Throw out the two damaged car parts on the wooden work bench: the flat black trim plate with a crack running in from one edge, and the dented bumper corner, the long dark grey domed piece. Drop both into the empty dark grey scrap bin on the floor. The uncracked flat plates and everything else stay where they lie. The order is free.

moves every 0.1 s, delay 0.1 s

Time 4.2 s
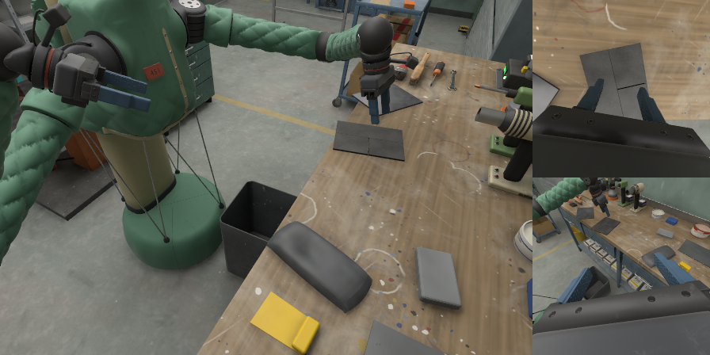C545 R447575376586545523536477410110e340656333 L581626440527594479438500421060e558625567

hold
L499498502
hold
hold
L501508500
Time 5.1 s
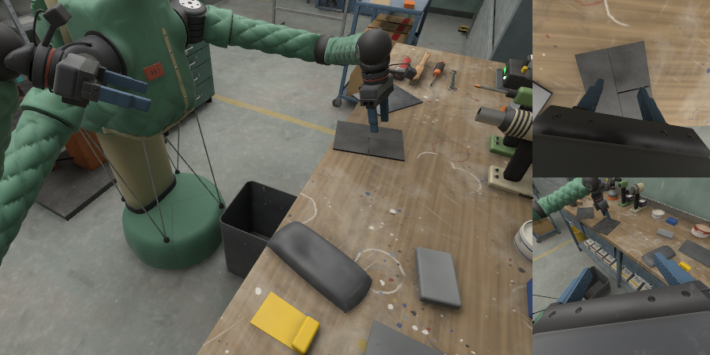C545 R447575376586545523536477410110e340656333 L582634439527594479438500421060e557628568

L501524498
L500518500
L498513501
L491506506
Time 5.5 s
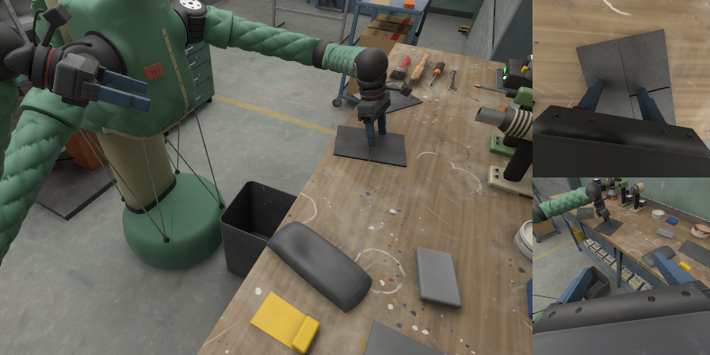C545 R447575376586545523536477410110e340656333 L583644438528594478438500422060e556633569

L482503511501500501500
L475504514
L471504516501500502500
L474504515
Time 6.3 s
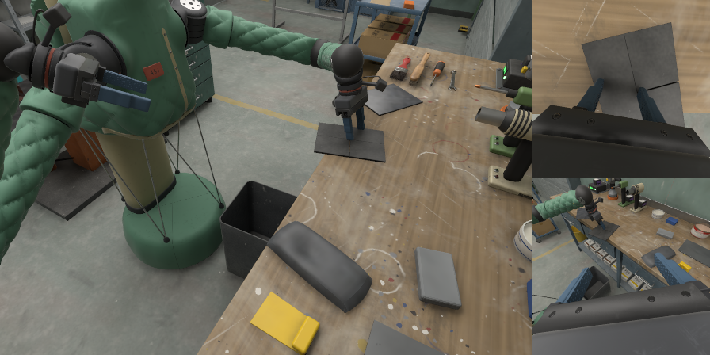C545 R447575376586545523536477410110e340656333 L568644446527594479438500422060e555636576

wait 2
L499505502
L497506503
L491506506
L485506509
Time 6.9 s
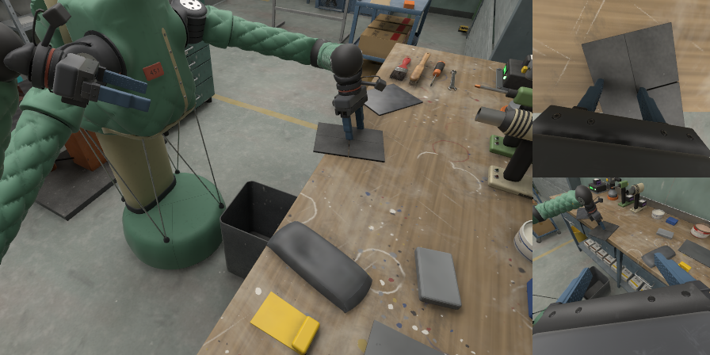C545 R447575376586545523536477410110e340656333 L567644446527594479438500422060e555636576

L488506507
L494506504
R500498501
hold
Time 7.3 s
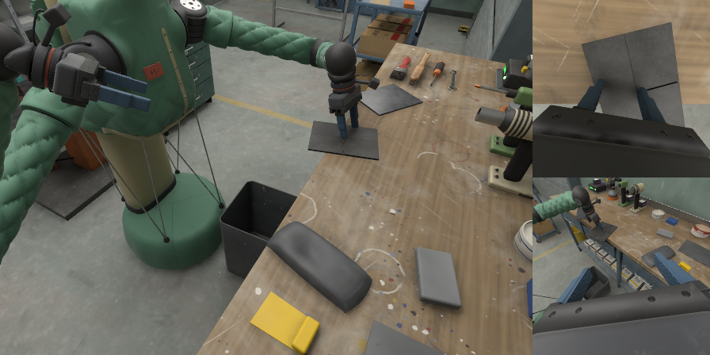C545 R447575376586545523536477410110e340656333 L564644448527594479438500422060e554636578

L498505502
L495497502498499503500
L493489503493498504500
L492482505488497505500
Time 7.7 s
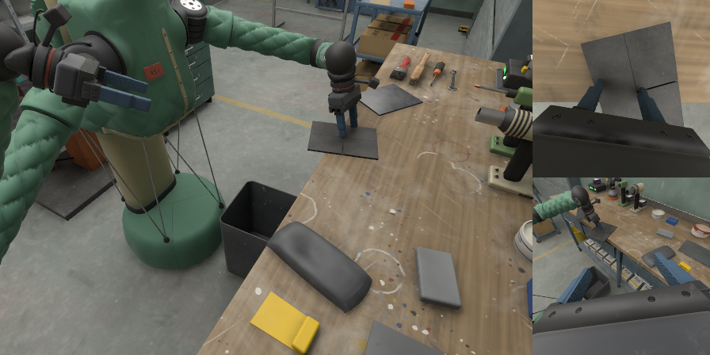C545 R447575376586545523536477410110e340656333 L563644448525594477439497421060e554637578

L490481508486496506500
L489486511484495507500
L490492513483495507500
L490494514483496507500
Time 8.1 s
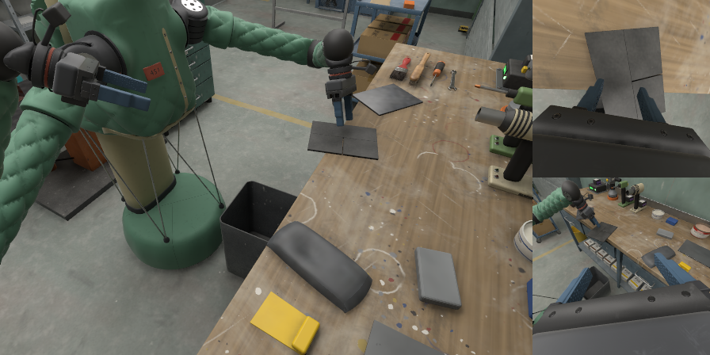C545 R447575376586545523536477410110e340655333 L559637452519589458445475420060e552641587

L491494514483496507500
L490494514483495508500
L490494514483495507500
L491493514483495507500
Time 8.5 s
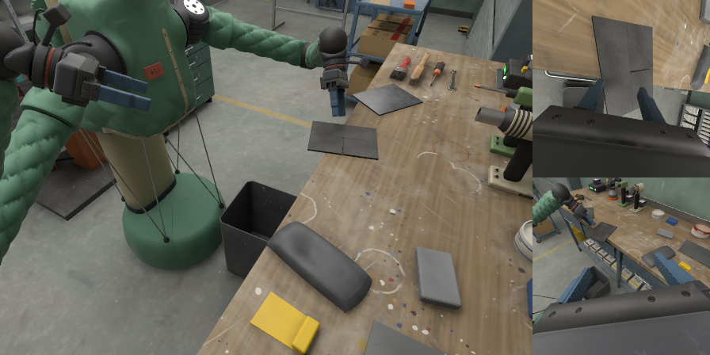C545 R447575376586545523536477410110e340656333 L555635457514578439455450426060e545649601

L491494514483495507500
L491495513483496507500
L492496513483496507500
L494498512483495507500
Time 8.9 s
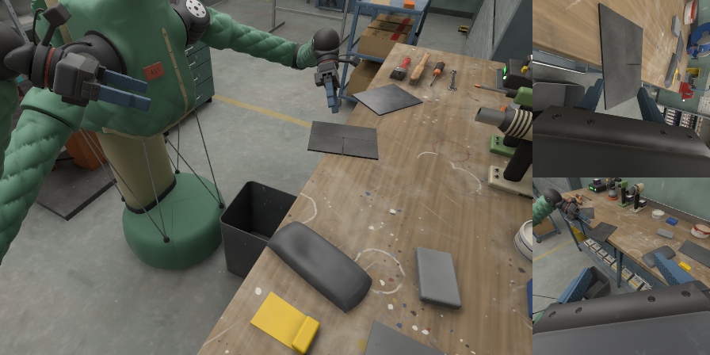C545 R447575376586545523536477410110e340656333 L552633463511562422466429439060e536656615

L494501510483495507497
L495505508483495507500
L496508507483495507495
L497510505482495507500
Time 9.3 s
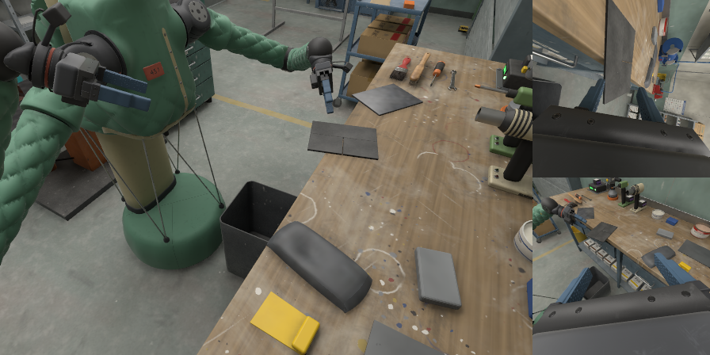C545 R447575376586545523536477410110e340656333 L549635466512542410478413456055e525664626

L498512504483495506500
L499514504483495506500e468529509
L499514504483495507496e468530506
L499514504483495507500e468531503
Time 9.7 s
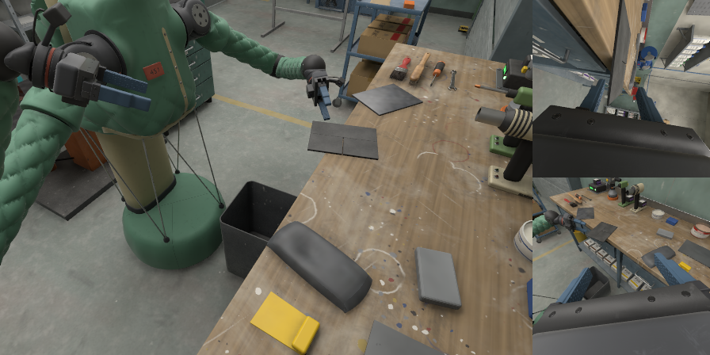C545 R447575376586545523536477410110e340656333 L549640468516520403490403478051e512676633

L499513503485496506500e470530499
L500509503488497504500e477523497
L500507503491497503500e483517497
L500503502495498502500e492510497
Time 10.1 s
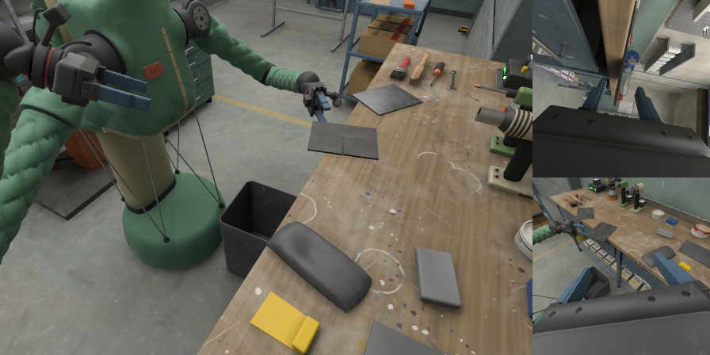C545 R447575376586545523536477410110e340656333 L549645469520502402498400497051e499687634

hold
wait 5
L499499500
hold
hold
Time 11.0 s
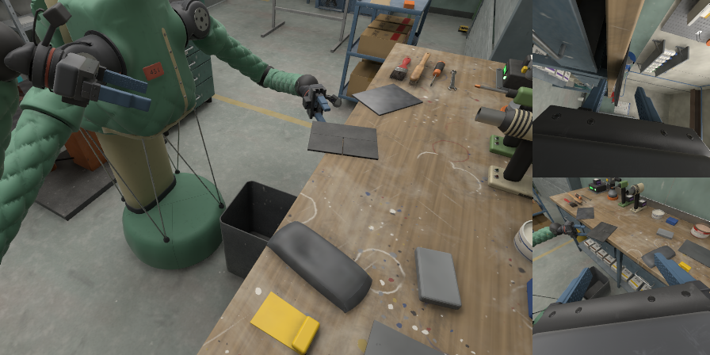C545 R447575376586545523536477410110e340656333 L549646469521500402500400500051e497690633

hold
L502499491500500500491
L504499480500500500482
L506498472
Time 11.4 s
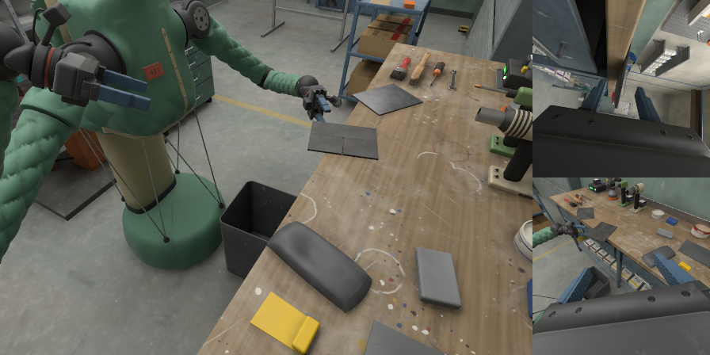C545 R447575376586545523536477410110e340656333 L549646466521500402500400500051e497691631

L506498470500500500484
L505498473e510512465
L504498479
L503498489
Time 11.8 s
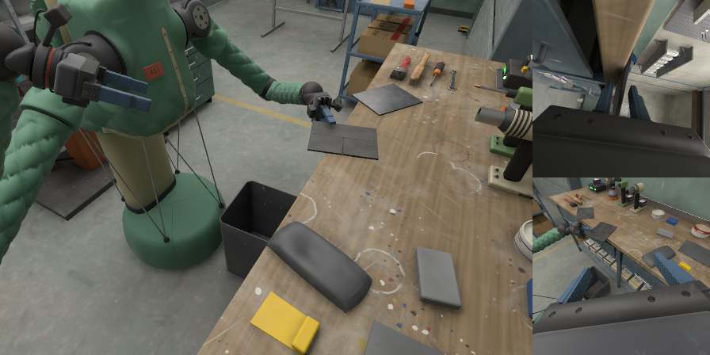C545 R447575376586545523536477410110e340656333 L552646454521500402500400500027e501699616

hold
hold
L499499502500500500473
hold
hold
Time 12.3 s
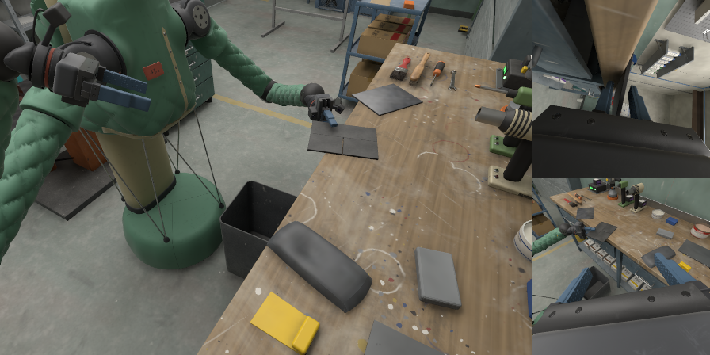C545 R447575376586545523536477410110e340656333 L552646452521500402500400500027e502700612

hold
hold
hold
L500497501
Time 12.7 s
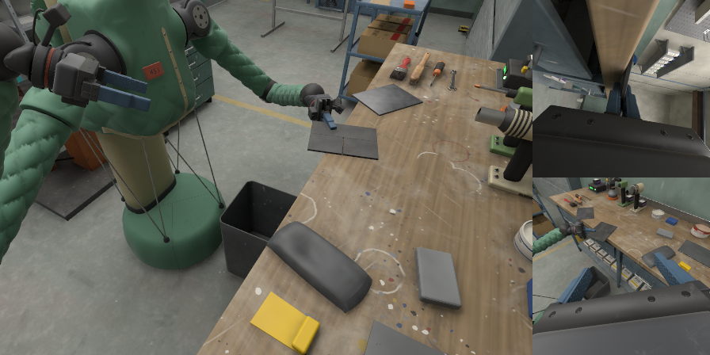C545 R447575376586545523536477410110e340656333 L552646452521500402500400500005e501700612

L500491501
L500483502
L499480502
L499482501e508497493
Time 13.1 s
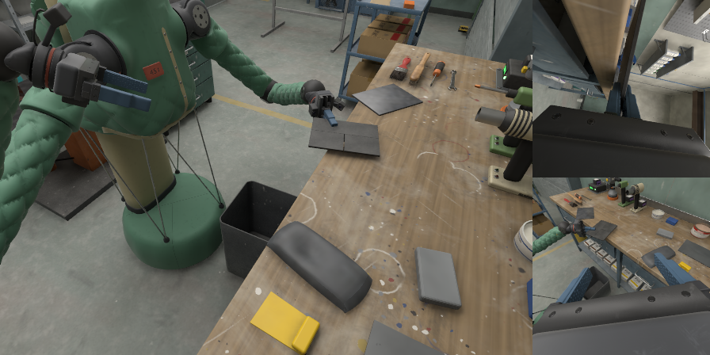C545 R447575376586545523536477410110e340656333 L553642452521501402500400499005e503699611

L499489500499500500500e506498496
hold
L500498501
hold
hold
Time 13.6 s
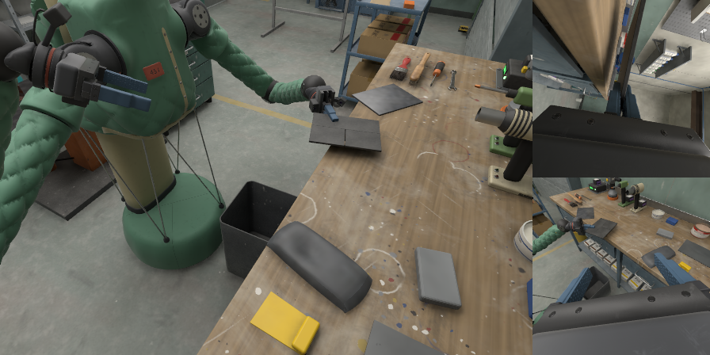C545 R447575376586545523536477410110e340656333 L553638452521500402500400500005e505699610

hold
L487495506501503499500
L474490511502507499500
L462485517503510498500e511474528
L454483519505512498500e513468532
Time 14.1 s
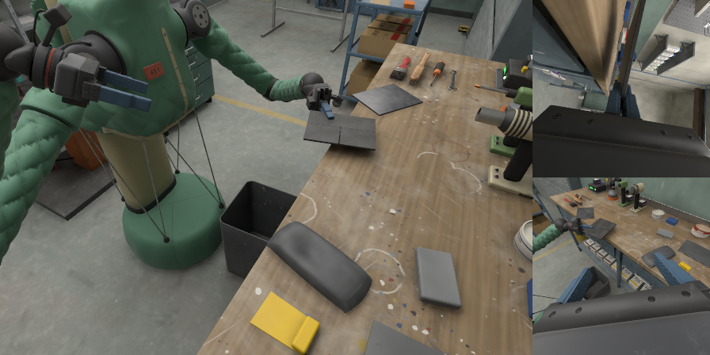C545 R447575376586545523536477410110e340656333 L548637454517502401499400498005e506696614

L448486521507513497500e513464533
L447492521509514497500
L452507519512513496500
L462523514515510495500
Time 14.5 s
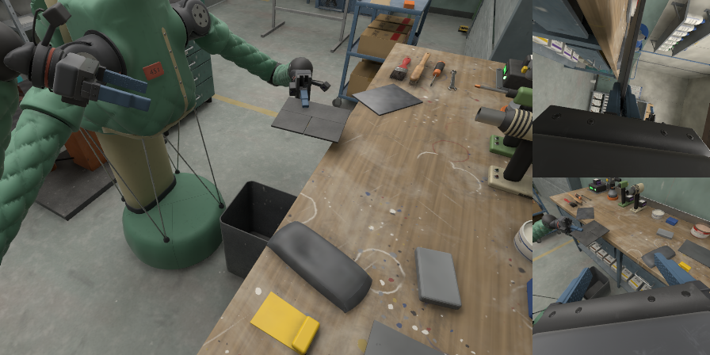C545 R447575376586545523536477410110e340656333 L527632462499512401494401488005e510682628

L472536510517506494500
L479544507518504493500
L483549505518503493500e505495499
L485549504518503493500e506498495
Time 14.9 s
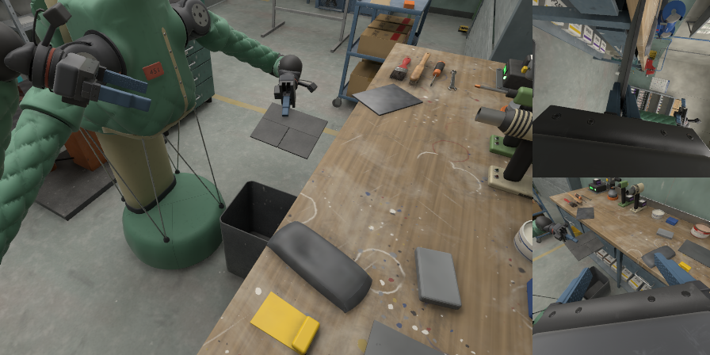C545 R447575376586545523536477410110e340656333 L514646466491536407484408465005e512675633

L486549505518503493500e505502491
L486547505518502493500e505505488
L486548506518502493500
L486548506518503493500
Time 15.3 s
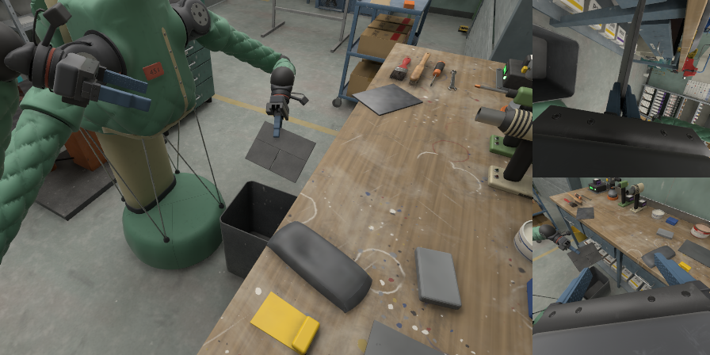C545 R447575376586545523536477410110e340656333 L508668468493561421474422443005e514675630

L486547506518503494500
L486548506518502493500
L486549506517502493500e502514478
L487550506517502494500e502514477
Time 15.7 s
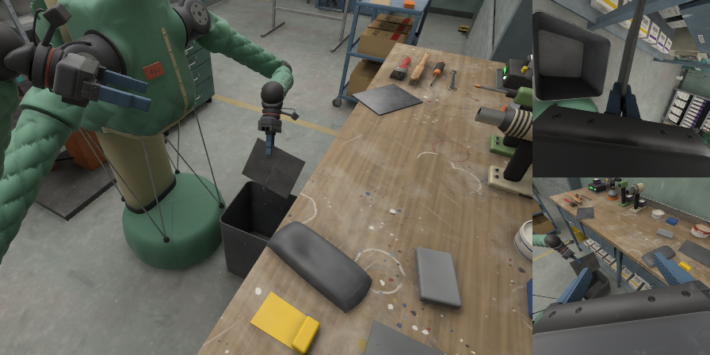C545 R447575376586545523536477410110e340656333 L502689470498580440464443426005e515680623

L488552506516502494500e499516478
L489553505514502494500e495517481
L491553505512502496500
L493550504509501497500
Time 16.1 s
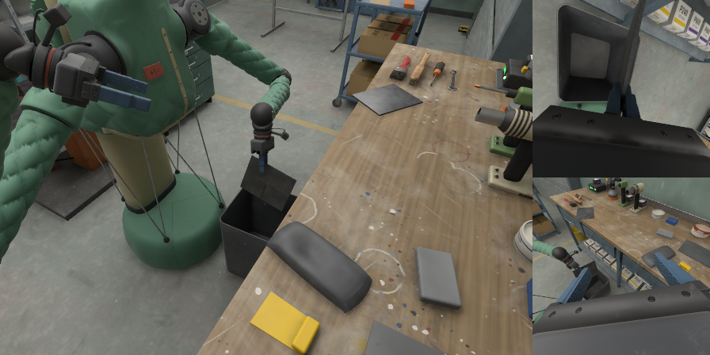C545 R447575376586545523536477410110e340656333 L497713472504592461458466416005e514687615

L495550503506501498500
L497549502503501498500
L498549501501500499500e488510500
L499550501
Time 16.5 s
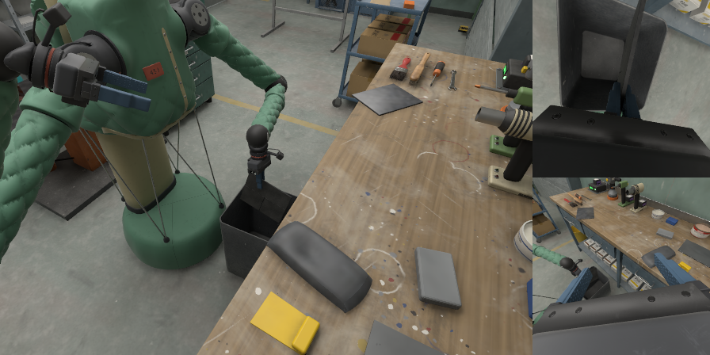C545 R447575376586545523536477410110e340656333 L495735473507595470455476414005e509693613

L500549501500500500500
L500549501
L500549501
L500545500e490510495
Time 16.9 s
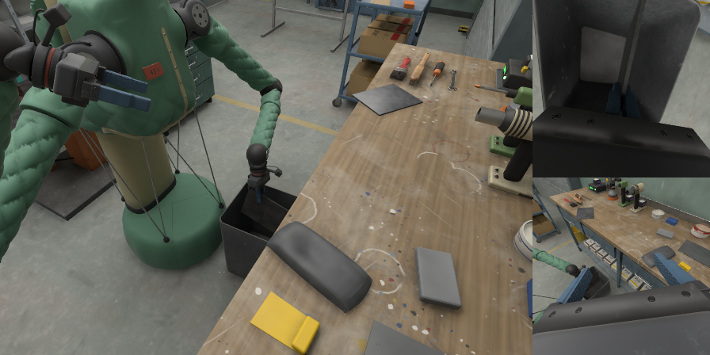C545 R447575376586545523536477410110e340656333 L495757473507596471455477414005e503698614

L499537501e493508495
L500527501500500500522e495506496
L500514501
L500503500
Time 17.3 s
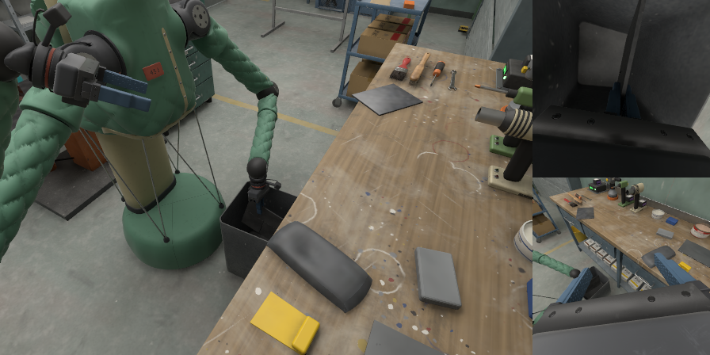C545 R447575376586545523536477410110e340656333 L495774473507596471455477414005e499702613

hold
hold
hold
hold
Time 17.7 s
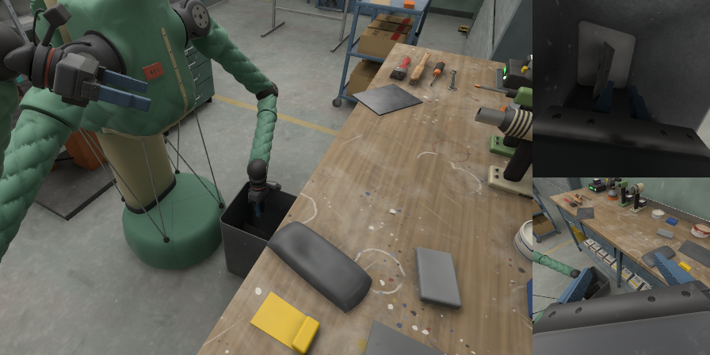C545 R447575376586545523536477410110e340656333 L495775473507596471455477414027e499702613

R508504497501504502500 L500485503500498499500
R519510492502508505500 L500470506500497499500
R528515487503511507500 L501458510500495500500
R534519484504514508500 L502452514500494500503e509486513
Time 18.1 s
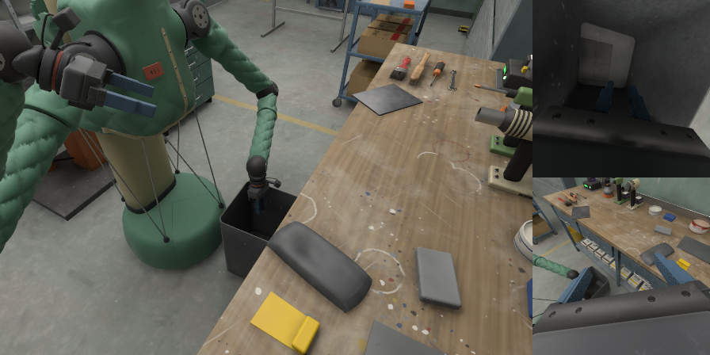C545 R451578374586548519532479408110e338653332 L495769474508596472457478413027e499701614

R538522482505516509500 L504449522500494500500
R539522482505516509500e498457488 L508453530500494500510
R536520482505515509500e508464488 L510463536500494500500
R531518484504514508500e525488490 L511473537500494500500
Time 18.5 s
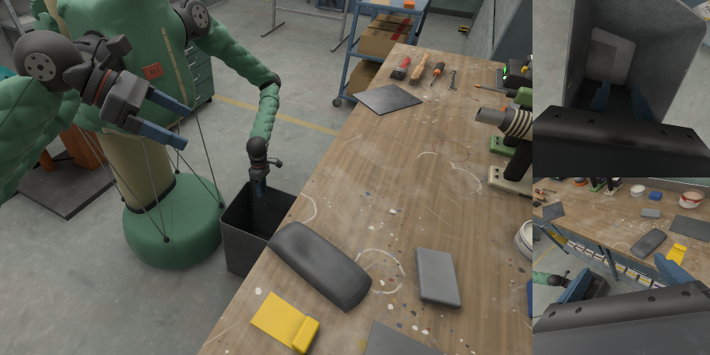C545 R467587366581558505514489402110e335636327 L497749483511596472465478409037e502693623

R531518484504514508500e542505492 L513478540500495501507
R535520484504515508500e552512494 L516481546500495500500
R538522482504516509500e556512496 L518483552500494500506
R538523482505516510500 L518483554500494500500
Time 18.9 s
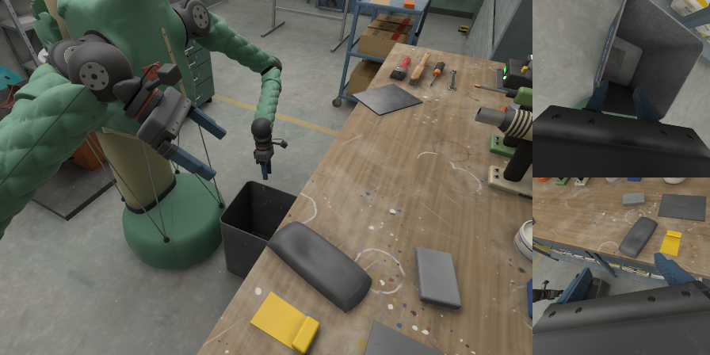C545 R481596358574567493494496400110e349634324 L503739500513596473473478407044e503678640

R538522482505517510500 L518483554500494500507
R539523482505517510500 L518483555500494500500
R538522482505517509500 L518484552500494500505
R537522482505516509500e548501504 L517484550500495500500
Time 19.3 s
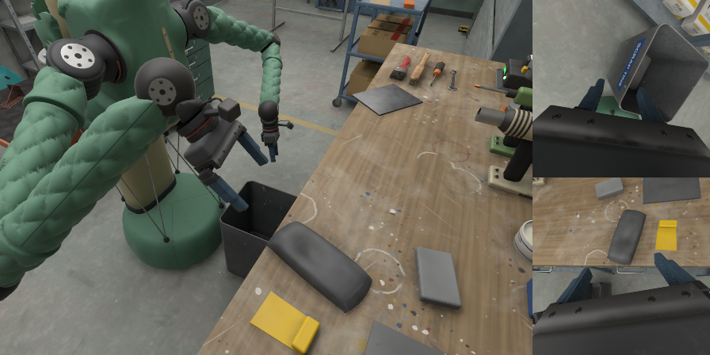C545 R498606350560578482470501405110e371639323 L511732523515596475481477404057e500655660

R537522483505516510500e540490501 L514487543500495500503
R536522482505517510500e537480500 L512489534500496500500
R536521482504516509500e534478500 L507492523
R534520483504515509500e535480502 L503496510500499500500
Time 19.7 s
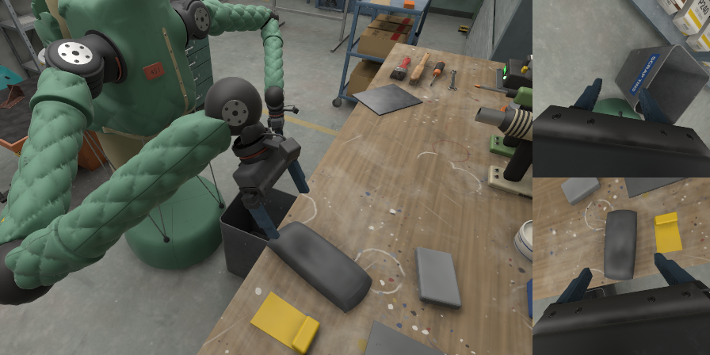C545 R514616342542588477447503415110e389635324 L518727541517595476488477403065e497630672

R529517486504513508500e531479502 L500498502
R522513489503511506500e524482502
R514508492502507503500
hold
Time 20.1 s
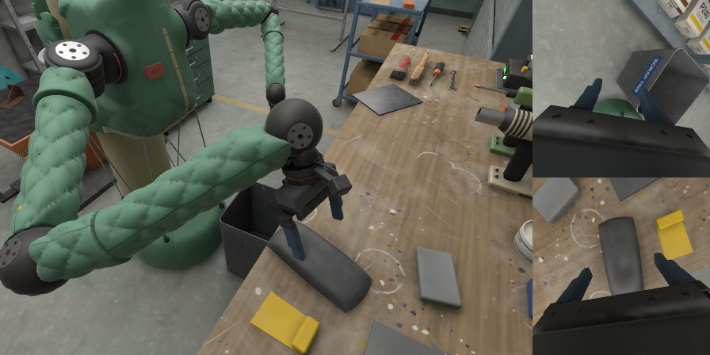C545 R527624336526593475432499427110e401626324 L519726544517595476489477403065e496626673

hold
hold
hold
hold
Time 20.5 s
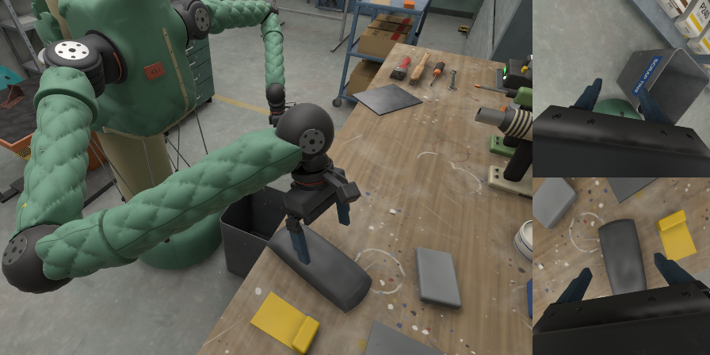C545 R529625335525593475430500429110e402625325 L518726544517595476489477403065e496626673

hold
R498498499
L499499499
hold
hold
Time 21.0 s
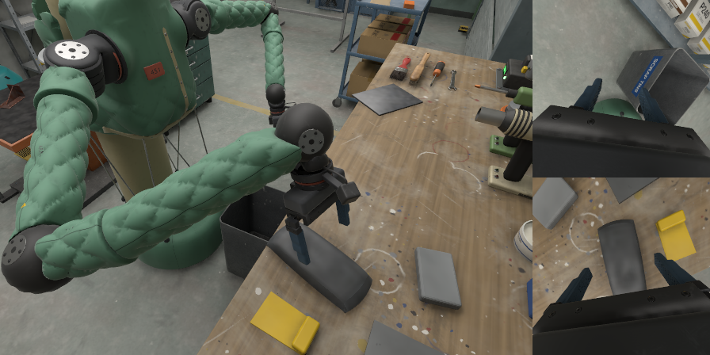C545 R529625335525593475430500429110e402625325 L518726544517595476489477403065e496626673

hold
R499509500
R499520501501500500500
R498529501
R498531501
